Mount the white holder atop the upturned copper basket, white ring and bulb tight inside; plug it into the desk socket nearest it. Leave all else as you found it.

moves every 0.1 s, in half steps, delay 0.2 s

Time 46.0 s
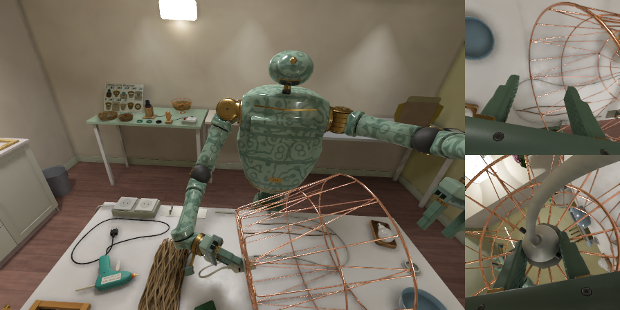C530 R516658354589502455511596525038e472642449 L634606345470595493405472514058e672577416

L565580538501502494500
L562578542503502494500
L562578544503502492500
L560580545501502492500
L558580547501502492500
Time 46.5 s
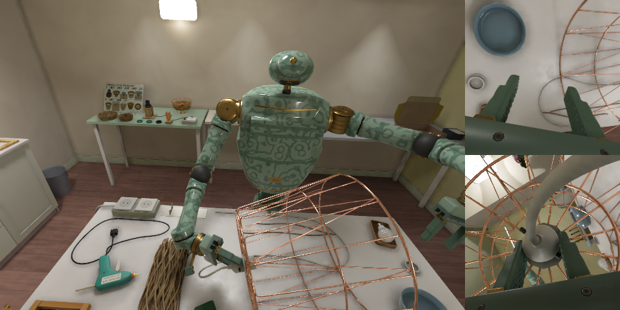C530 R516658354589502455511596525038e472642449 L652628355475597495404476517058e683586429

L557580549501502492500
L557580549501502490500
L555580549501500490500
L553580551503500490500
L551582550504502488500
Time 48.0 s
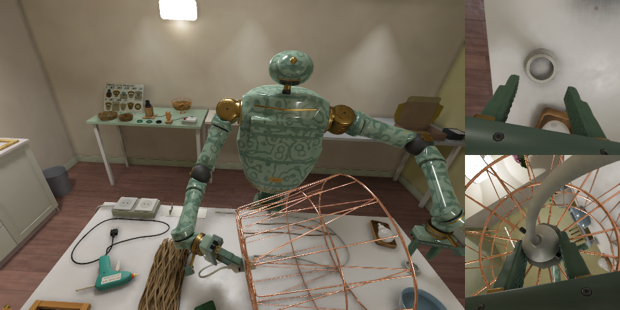C530 R516658354589502455511596525038e472642449 L683679382500600500402500518058e693594447

L502544500
L502550498e489516480
L502544500
L500534500498500500500
L500530502
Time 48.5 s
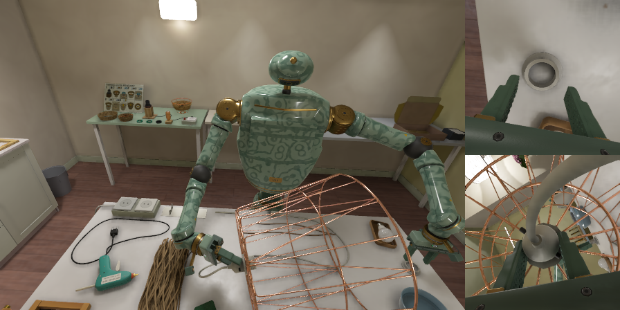C530 R516658354589502455511596525038e472642449 L684688381500600500402500518058e691598444

L500522500
L500514500
L500508500
hold
L500500502
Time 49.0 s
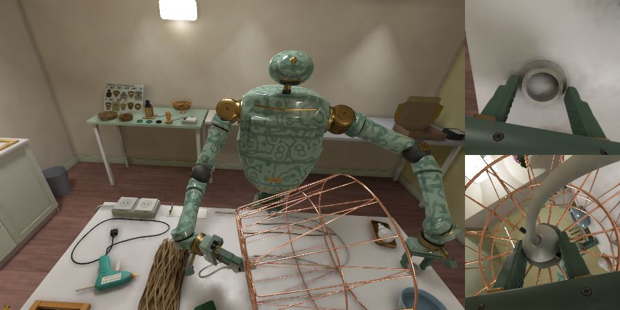C530 R516658354589502455511596525038e472642449 L684695381500600500402500518058e689601443

L500500502500500500486
hold
hold
hold
hold
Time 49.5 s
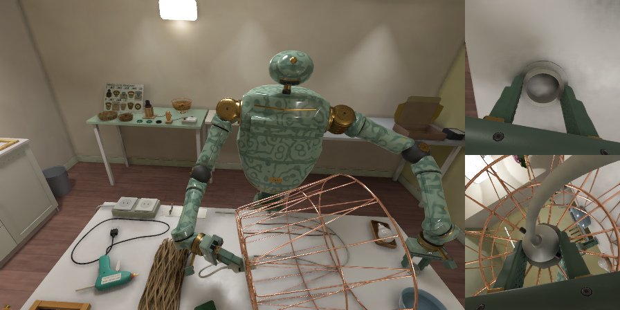C530 R516658354589502455511596525038e472642449 L684695381500600500402500518047e689601443

hold
L500476500
L498456500
L493450503495496507500
L483456506489492517500
L467458507484490524500
L450460513484490528500
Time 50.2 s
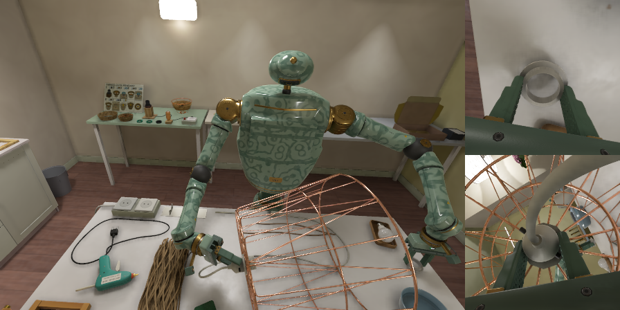C530 R516658354589502455511596525038e472642449 L683687381496600497401497516047e692595447

L431460516482490528500
L415460515479490529500
L403462514479492529500
L398464507480494527500
L395466500478496525500
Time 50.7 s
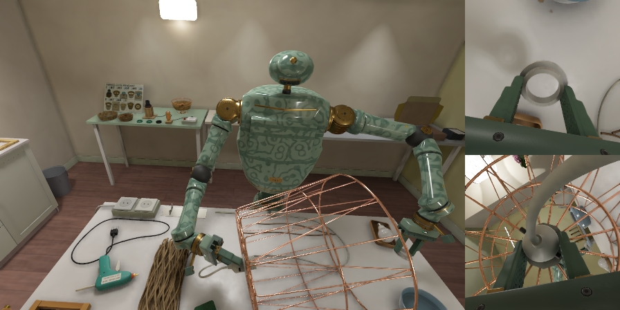C530 R516658354589502455511596525038e472642449 L666676385473594479404475509047e697587458

L396470494476500525500
L393470488476502523500
L394474480475502520500
L397476472473504518500
L398474466471504518500
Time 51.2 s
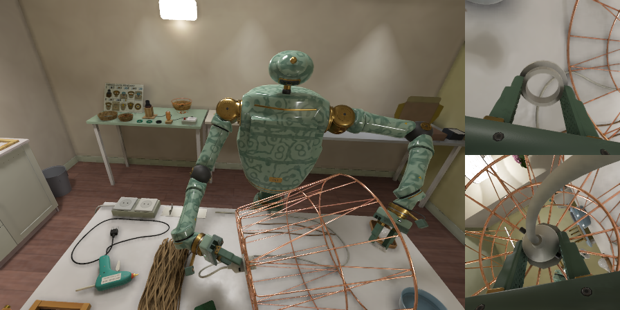C530 R516658354589502455511596525038e472642449 L637668384454580460411457515047e697588458

L399474460471506518500
L401476457471506518500
L406478451471506516500
L409478446472506514500
L411478444471508516500
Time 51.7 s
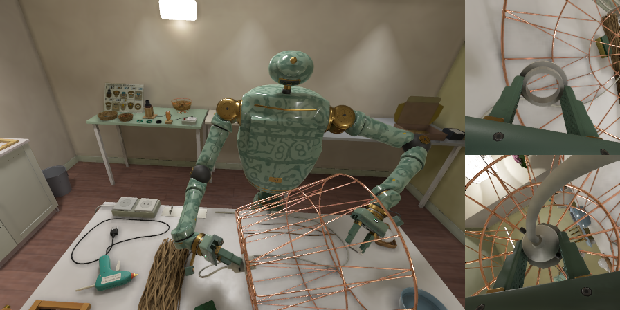C530 R516658354589502455511596525038e472642449 L609661373440558445420449532047e691602448

L411478444473510516500
L413478446479512517500
L410476450485514518500
L407478460493518519500
L403478471499524520500
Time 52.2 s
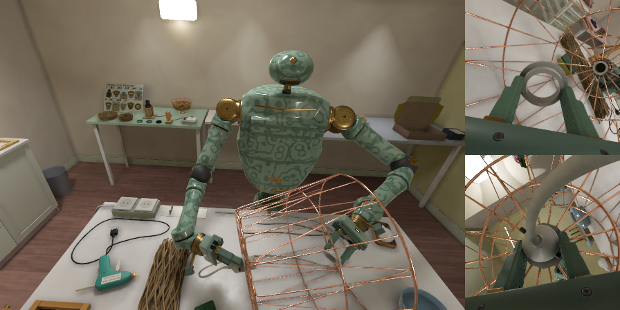C530 R516658354589502455511596525038e472642449 L584655359427534441433446551047e677618435

L404482481505528519500
L408486490510528516500e436454417
L411492497512528514500e428462428
L407496500512530514500
L403500497512530512500
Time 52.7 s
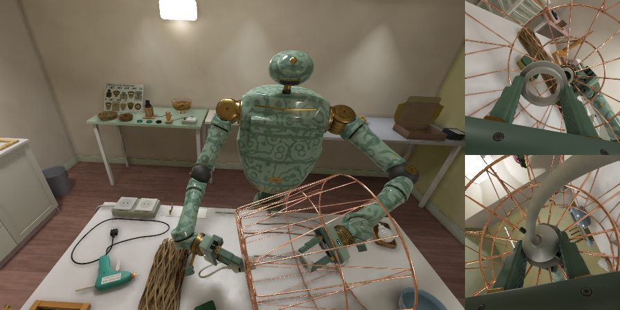C530 R516658354589502455511596525038e472642449 L558650354410521461458434562047e659609413

L408506496513528508500
L441504499507516505500
L482500501
hold
L504498503500500500500
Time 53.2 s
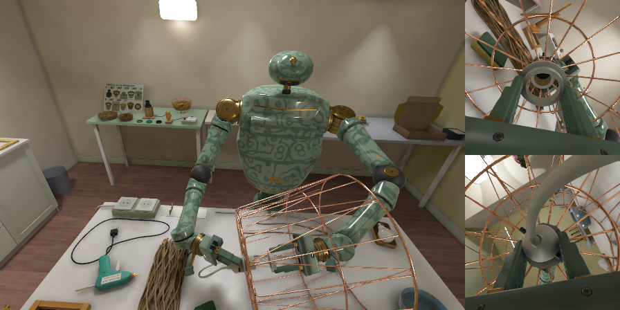C530 R516658354589502455511596525038e472642449 L537651353403516484477425563047e639606403

hold
L496500501
L489504504
L483506507
L477506507
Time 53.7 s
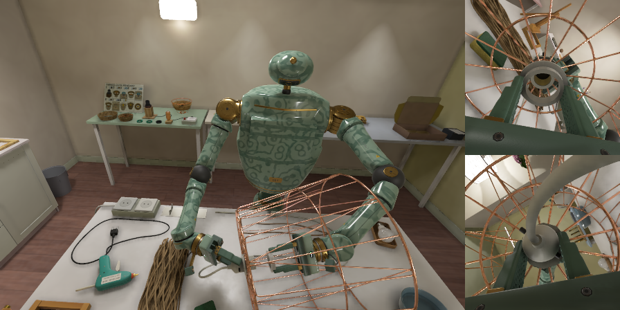C530 R516658354589502455511596525038e472642449 L536651354403515484478425563047e638606403

L475506504
L475506502
L478504501
L486502500
hold
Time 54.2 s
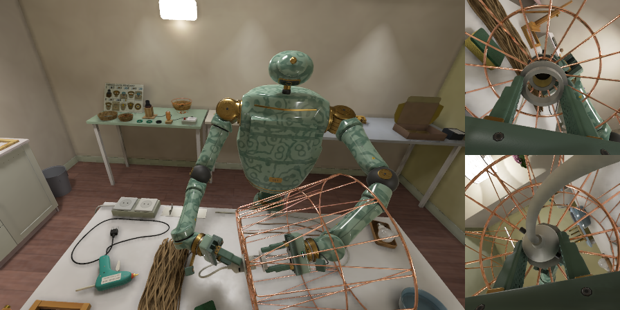C530 R516658354589502455511596525038e472642449 L529653355403515484478425563047e633609403

hold
hold
L498500502
L492500499
L490500499500502500500
L490500499
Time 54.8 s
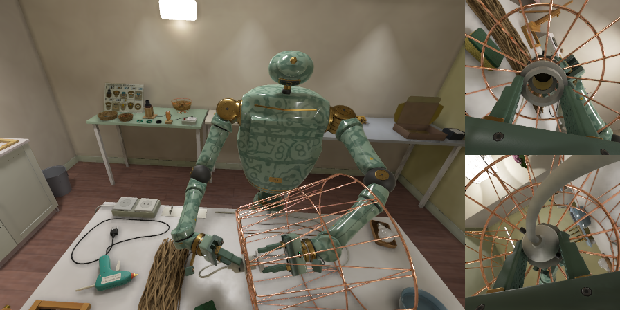C530 R516658354589502455511596525038e472642449 L528653355403515484478425563047e632609403

L490500499
L490500500
L490500500
R500498500 L500498500
hold
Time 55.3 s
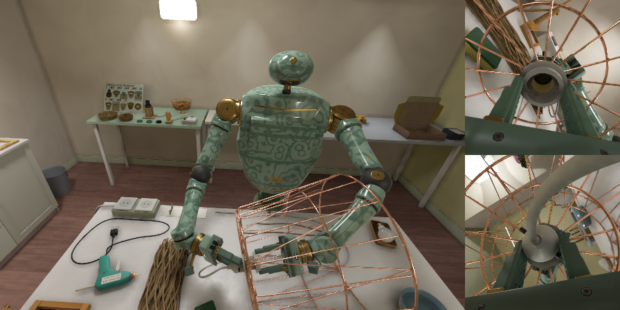C530 R516658354589502454511596525038e472642449 L526654354402515485478425563047e629609403

hold
R502500502 L502500502
hold
hold
L500498502455506491500
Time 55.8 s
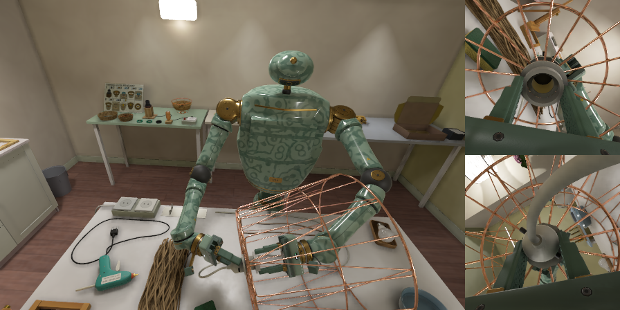C530 R516658354589502455511596525038e472642449 L526654354402515484478425563047e629609403

L500498502409514484500
L500498500394516482500
L500498500392516482500
R500500500 L500500500392516480500
L500500500394516480500
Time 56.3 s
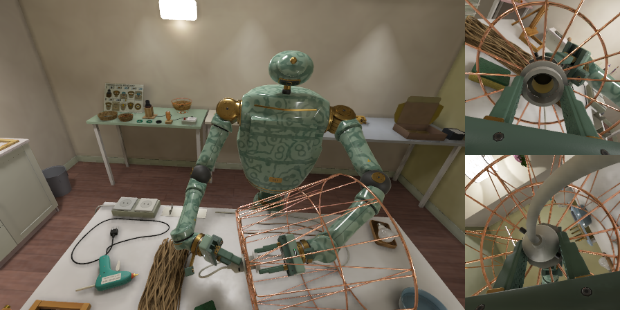C530 R516658354590501455511596525038e472642449 L526653354402515484482481596047e631614405

L500498500395516482500
L500498502394516482500
L500498502394516482500
L500498502393516484500
L500500502391518484500
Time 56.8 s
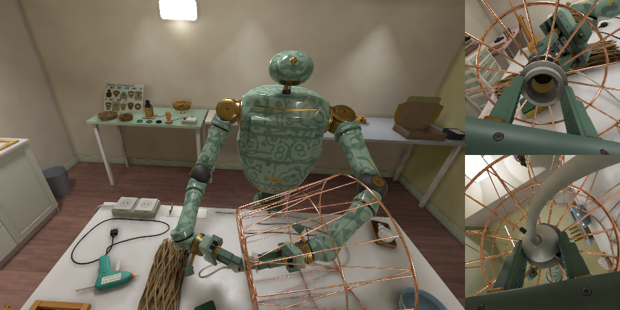C530 R516658354590501456511596525038e472642449 L526653354403516484501574567047e632619408

L499500504392518482500
L499500504394516482500
L499500504394516482500
L500500502394518480500
L500502502394518478500
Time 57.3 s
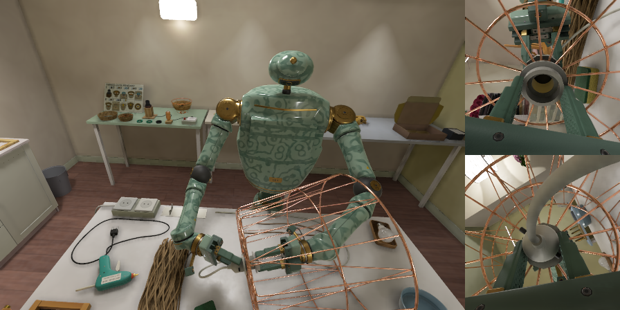C530 R516658354589501455511596526038e472642449 L526653354402515484519594471047e631626412

L502502502394516480500e497510506
L502502502394516480500
L500502500394516478500
L500504500392514478500
L500502500394514480500
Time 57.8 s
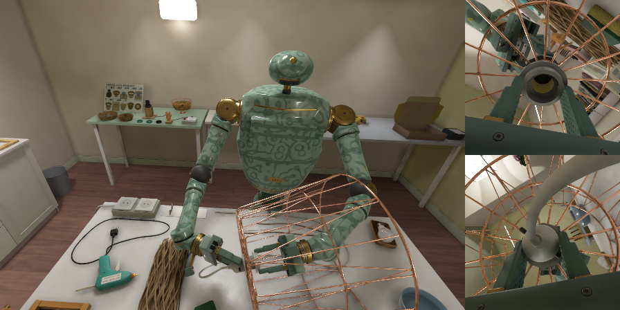C530 R516658354590502456511596525038e472642449 L526653355402515485516509402047e629629414

L500502498394514480500
L502502498394516480500
L502500498405514484500
L502500500484500498500
L502500500565488512521
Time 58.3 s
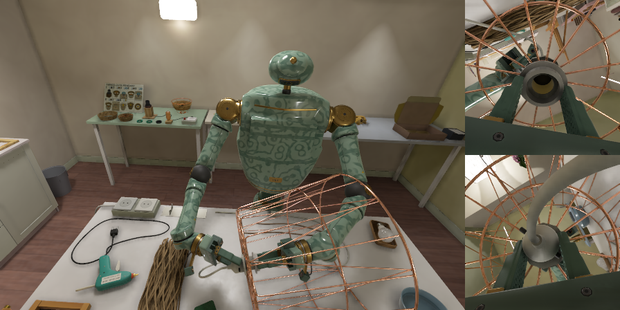C530 R516658354589502455510596525038e472642449 L526653354402515485499427432047e627633417

L502500500601482517500
L500500500608482518500
L500498502608482518500
L500498502606482518500e510482485
L500498502608482518500
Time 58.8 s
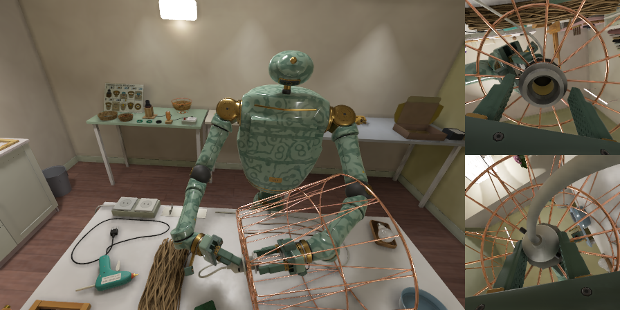C530 R516658354589502455511596525038e472642449 L526654354402515485513484402068e629631415

L500498500606482518500
L500498500606482518500
L500498500606484518500
L500500502606484520500
L500500502608482518500
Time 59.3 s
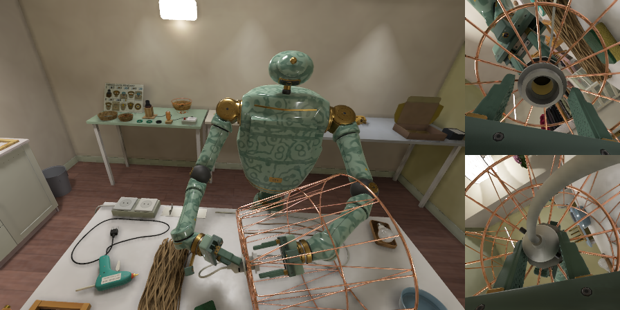C530 R516658354589502455511596525038e472642449 L526654354403515484522576439068e631626412

L500498502608482518500
L502498502606484518500
L502500502606484518500
L500498500606484518500
L500498500606484518500
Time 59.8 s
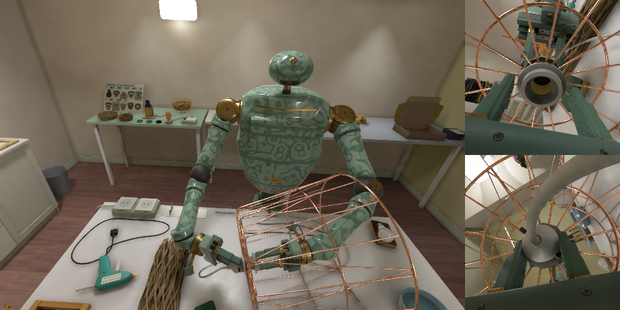C530 R516658354589502455511596525038e472642449 L526654354402515484508592538068e631621409

L500500502606484518500e500474488
L500498502605482518500
L500498502606484518500
L502500502608484518500
L500498500606484518500
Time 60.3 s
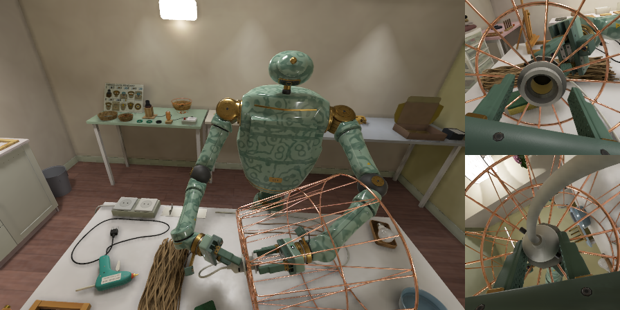C530 R516658354589502455511596525038e472642449 L526654354402515484486516598068e631615405

L500498500606484518500
L500500502605484518500
L500500502606484518500
L500498502591486516500
L500498502516498502500
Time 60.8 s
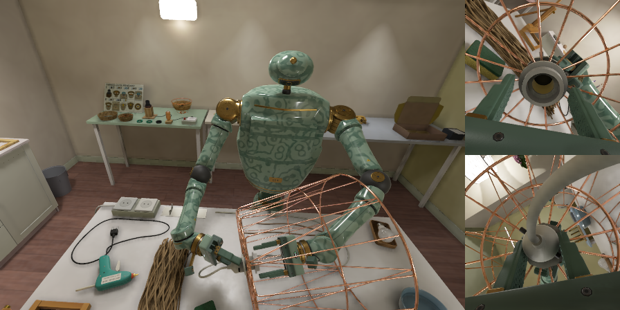C530 R516658354589502455511596525038e472642449 L526654354402515484478423561068e629609403

L500498502435510488476
L500500500399516483500
L500498500394516482500
L500498502392516482500
L500498502392516482500
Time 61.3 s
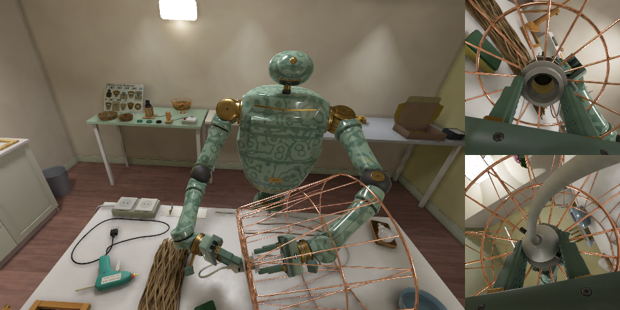C530 R516658354589502455511596525038e472642449 L526654354402515484479451585047e630612404

L500498502392516482500
L500498500392516482500
L500498502394516482500e501514506
L500500502392516482500
R500500500500502500500 L500498502394518482500
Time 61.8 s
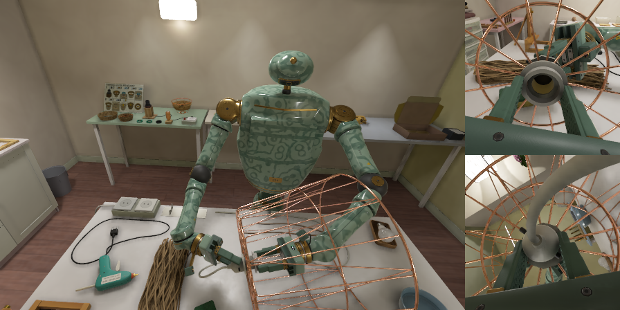C530 R516658354589501455511596525038e472642449 L526654354402515484492541591047e631618407

L500498502394518480500
L499500504392516480500
L499500504394516482500
L500500502394518480500
L500502502394518478500
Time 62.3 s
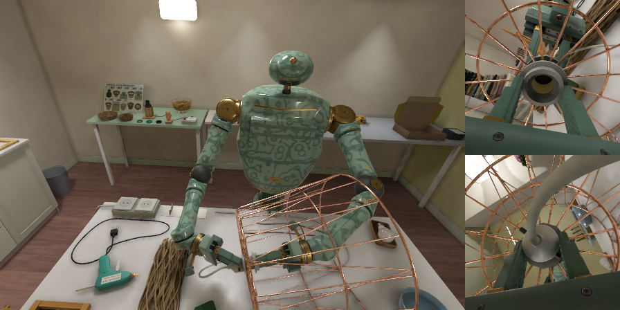C530 R516658354589501455512596526038e472642449 L526653354402514484513599511047e631624410

L500502502394516480500
L500502502394514480500
R498498498 L500502500392514480500
L500502500394514480500
L500502498392514480500
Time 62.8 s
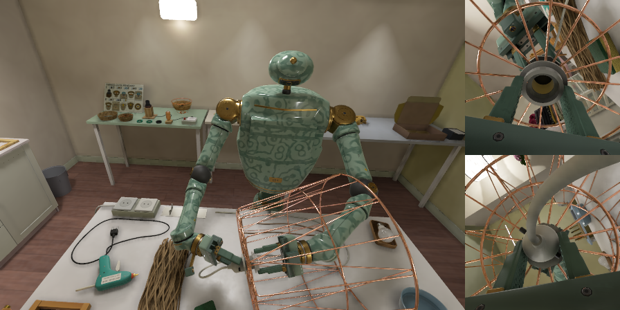C530 R516658354590501456511596525038e472642449 L526653355402514485520557421047e629629413

L500502498392512480500
L500502498394512482500
L500502498392514482500
L500502498394514482500
L500500500399514485500
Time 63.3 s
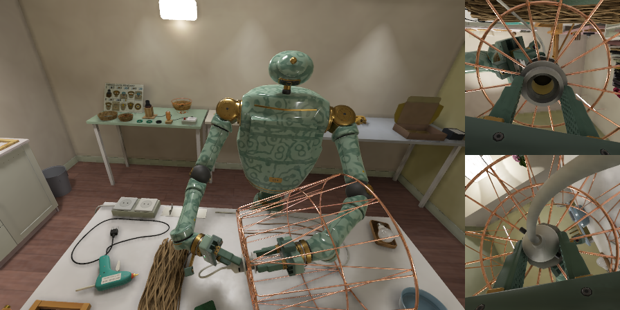C530 R516658354590503456510596525038e472642449 L525653354402515485507460409047e627632416

L502500500437508490500
L502500500478502497500
hold
hold
L500500500547492509521
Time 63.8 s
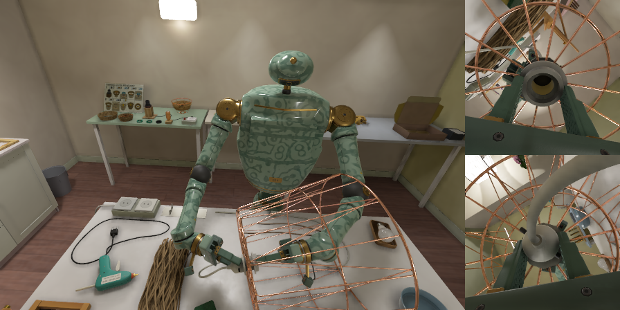C530 R516658354589502455510596525038e472642449 L525654354402515484495415448047e627634417

L500498500593484516500e510486489
L502498500608482518500
L502498500608482518500
L500498502608482518500
L500498502606482520500
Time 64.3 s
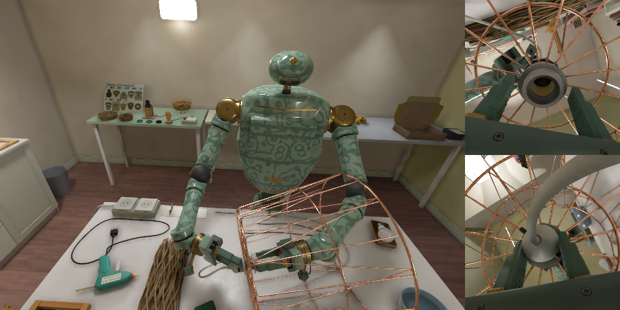C530 R516658354589501454511596525038e472642449 L525654354402516484509464407068e628631415

L500498502608482520500
L500498500608482518500
L500498502608484518500
L500498502606484518500
L502500500608482518500
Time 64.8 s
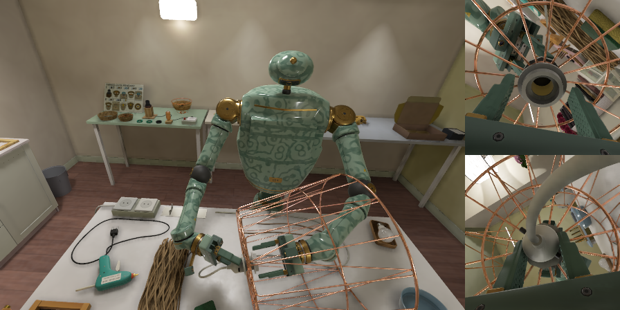C530 R516658354589502455511596525038e472642449 L525654354402515484522569431068e630627412

L502500500606482518500
L500500502606484518500e504476486
L500498502605484518500
L500498502608482518500
L500498502608484518500
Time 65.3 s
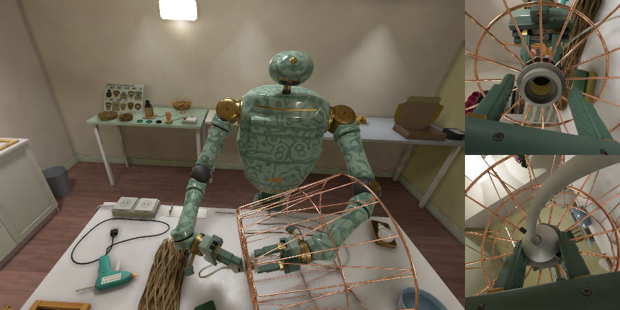C530 R516658354589502455511596525038e472642449 L525654354402515484512598517068e631622409

L500498500606484518500
L500500500606484518500
L500500502606484518500
L500498502608482518500
L500498502606484518500
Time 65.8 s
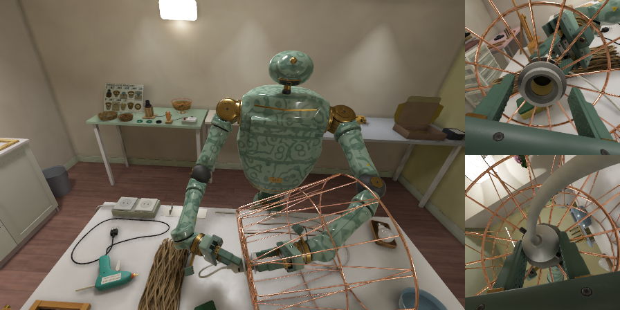C530 R516658354589502455511596525038e472642449 L525654354402515484488526596068e630617406

L502498500606484518500
L500498502606484518500
L500500502606484518500
L500500502605484518500
L500498502591486516500
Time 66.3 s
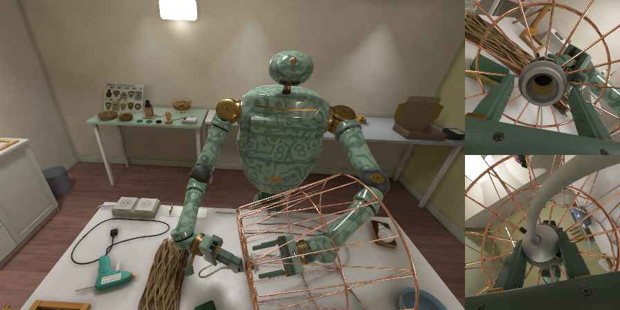C530 R516658354589502455511596525038e472642449 L525654354402515484478438575068e629611403

L500498502516498502500
L500498500435510488476
L502500500397516482500e505516507
L502500500392516482500
L500498502392516482500
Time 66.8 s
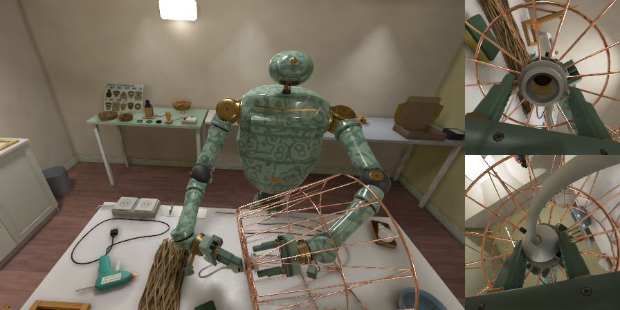C530 R516658354589502455511596525038e472642449 L525654354402515484478427565051e629611403

L500500502392516482500
R500498500500502502500 L500500502392516482500
L500500500392516480500
L500498500392516480500
L500498502394516482500
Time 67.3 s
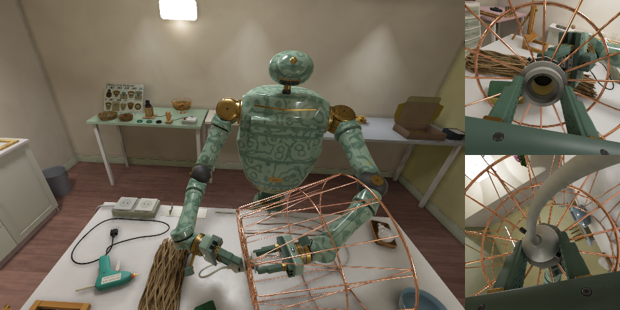C530 R516658354589502455511596525038e472642449 L525654354402515484488522597048e630617406

L500500502394516482500
L500500502392516482500
L499500504392518482500
L499500504394518480500
L499500504396516480500
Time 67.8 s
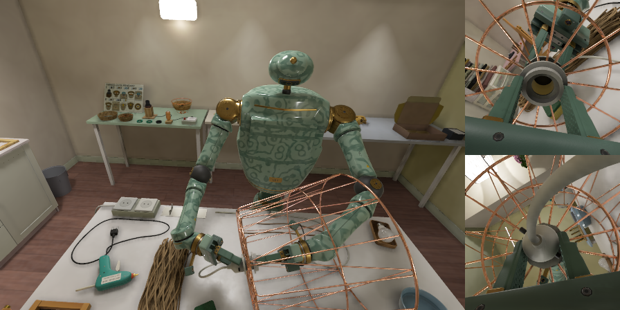C530 R516658354589502455511596525038e472642449 L525653354402515484509595531048e630623410

L500502502394516480500
L500502502394516478500
L500504502392516478500
L500504500392516478500
L498504500392514478500
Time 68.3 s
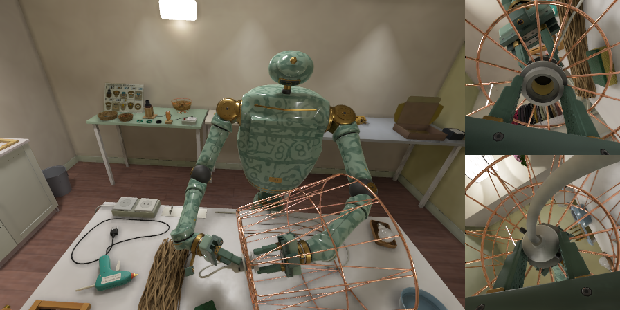C530 R516658354590501456512596525038e472642449 L525653354402513485520573435048e629628413

L498502498392512480500e499508506
L500502498394512480500
L500502498392514480500
L500502498392514482500
L500502500392514482500
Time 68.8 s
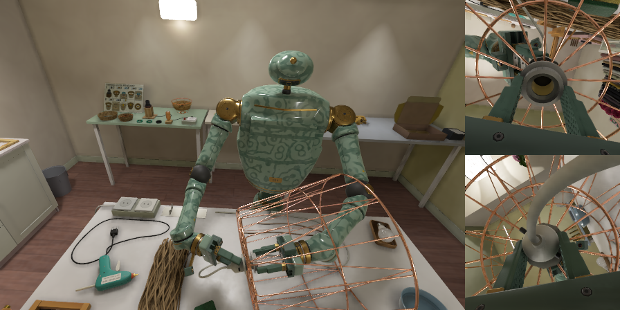C530 R516658354590502456510596525038e472642449 L525653354402515486511479403048e627631415

L500500500409512486500
L500500500484500498500
L500500500563488512520
L500500500601482517500
L500498500606482518500
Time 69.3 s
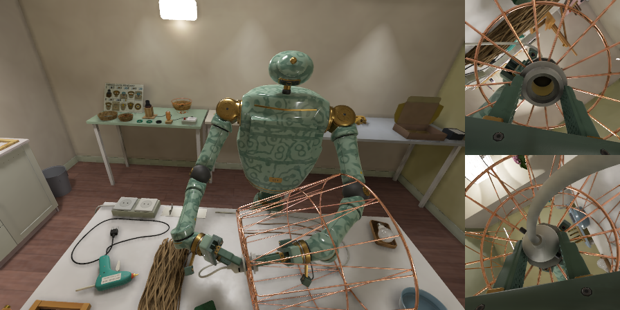C530 R516658354589503455510596525038e472642449 L525654354402516485500430428053e627632416

L500498500608482520500
L500498502608482520500
L502500502608482518500
L502498500606484518500e508480485
L500498500606482518500
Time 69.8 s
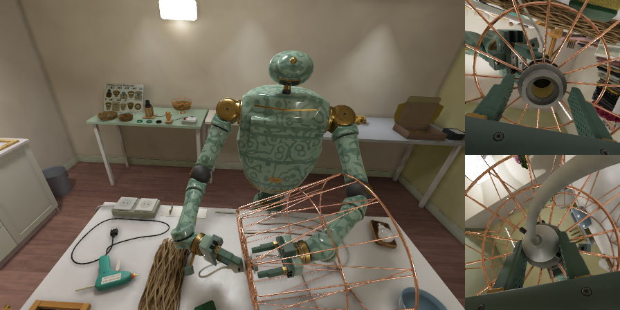C530 R516658354589502454511596525038e472642449 L525654354402515484519525405068e628630414

L500498502608482518500
L500498502608484518500
L500498502606484518500
L500500502605482518500
L500498500606482518500
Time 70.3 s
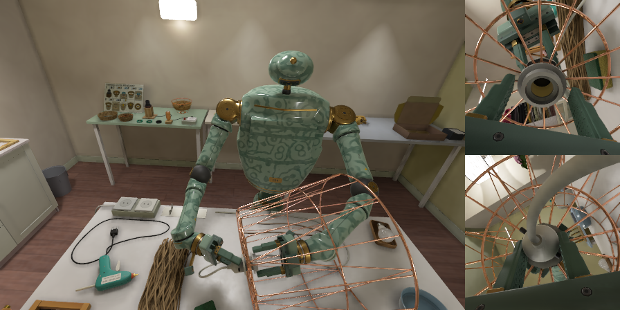C530 R516658354589502454511596525038e472642449 L525654354402515484518595476068e630625410

L500498502608484518500
L500498502606484518500
L502500502606484518500
L502500502606484518500
L500498500608482518500
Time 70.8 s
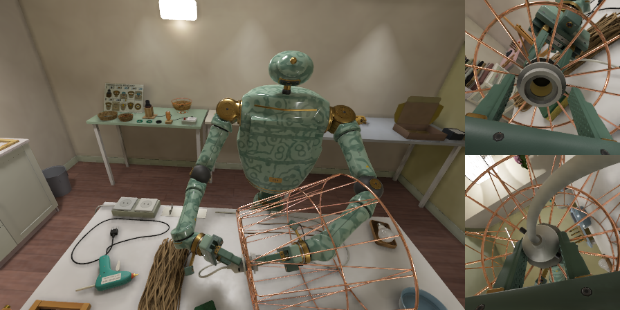C530 R516658354589502454511596525038e472642449 L525654354402515484497563578068e630620408

L500498500608482518500
L500498502606484518500
L500500502608484518500e492472487
L500500502606484518500
L500498502606484518500
